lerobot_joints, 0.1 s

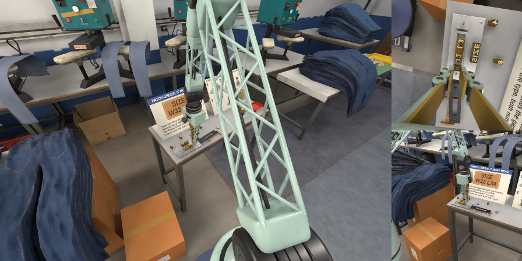R joints 14 47 114 -2 19 70, 713 -170 895, 0 -1 -100, 99 15 0, 15. Torso joints 225. Camera 53 172 1660, 65 -34 -68, -47 -88 0
{"j1.pos": 13.6, "j2.pos": 47.1, "j3.pos": 113.7, "j4.pos": -2.2, "j5.pos": 19.0, "j6.pos": 69.9, "grip.pos": 8, "t1.pos": 225.1}

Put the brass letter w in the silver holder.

{"j1.pos": 13.9, "j2.pos": 48.3, "j3.pos": 113.3, "j4.pos": -0.5, "j5.pos": 18.5, "j6.pos": 67.7, "grip.pos": 0, "t1.pos": 225.0}
